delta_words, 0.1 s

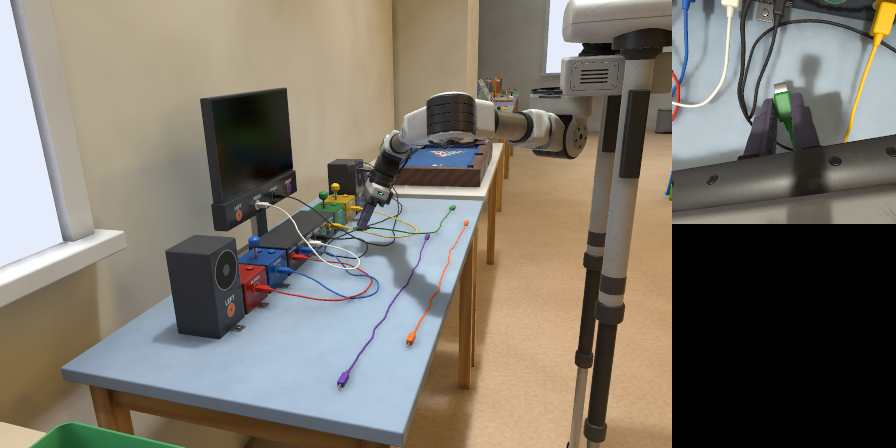R 49 422 1375, -42 91 -3, -7 0 100, 16. Base. Camera 500, -2 29 96, 100 6 0

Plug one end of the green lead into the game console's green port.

R left 25 down 5 away 20 cw 10 close 16 B500500500
